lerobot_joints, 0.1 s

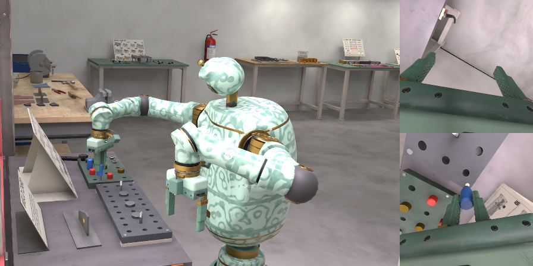R joints 100 61 -88 108 -127 112 -124, 478 -311 107, 0 -1 -100, 72 70 -1, 23. L joints 113 81 -84 118 150 -134 107, 391 399 196, -1 0 -100, -34 94 1, 110. Torso joints 276. Base. Camera 819 1518 728, -37 -90 -25, -93 36 6
{"right_j1.pos": 100.2, "right_j2.pos": 60.9, "right_j3.pos": -88.4, "right_j4.pos": 108.0, "right_j5.pos": -126.7, "right_j6.pos": 112.4, "right_j7.pos": -123.9, "right_grip.pos": 21, "left_j1.pos": 112.7, "left_j2.pos": 81.4, "left_j3.pos": -84.4, "left_j4.pos": 117.8, "left_j5.pos": 150.0, "left_j6.pos": -133.7, "left_j7.pos": 107.4, "left_grip.pos": 100, "t1.pos": 276.4, "forward.pos": 0.0, "left.pos": 0.0, "turn_left.pos": 0.0}

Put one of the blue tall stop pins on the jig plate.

{"right_j1.pos": 99.2, "right_j2.pos": 53.6, "right_j3.pos": -87.0, "right_j4.pos": 109.9, "right_j5.pos": -126.6, "right_j6.pos": 112.9, "right_j7.pos": -115.5, "right_grip.pos": 0, "left_j1.pos": 112.7, "left_j2.pos": 81.5, "left_j3.pos": -84.4, "left_j4.pos": 117.7, "left_j5.pos": 150.0, "left_j6.pos": -133.6, "left_j7.pos": 107.3, "left_grip.pos": 100, "t1.pos": 276.4, "forward.pos": 0.0, "left.pos": 0.0, "turn_left.pos": 0.0}
